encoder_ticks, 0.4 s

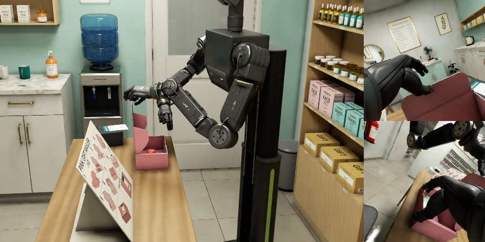R joints -27 62 -12 121 109 -43 -76, 273 -187 113, -3 39 -92, 27 89 36, 66, tips 12 0 104, 20 79 105, 5 79 105, -8 34 55, -18 33 50. L joints 19 8 -50 120 -9 -55 50, 466 -112 283, 40 -54 -74, -81 17 -56, 33, tips 12 -16 104, 20 -62 105, 6 -62 105, -8 -33 56, -18 -33 50. Torso joints 888. Base. Camera 802 1561 768, -30 -90 -32, -95 31 1
1740,2753,1906,3419,3285,1554,1186,66,12,0,104,20,79,105,5,79,105,-8,34,55,-18,33,50,2259,2134,1484,3413,1942,1419,2615,33,12,-16,104,20,-62,105,6,-62,105,-8,-33,56,-18,-33,50,888,0,0,2048

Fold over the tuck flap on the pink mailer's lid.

1742,2643,1989,3229,3404,1496,948,66,12,0,104,20,79,105,5,79,105,-8,34,55,-17,33,50,2259,2134,1485,3410,1943,1422,2615,33,12,-16,104,20,-62,105,6,-62,105,-8,-33,56,-18,-33,50,888,0,0,2048
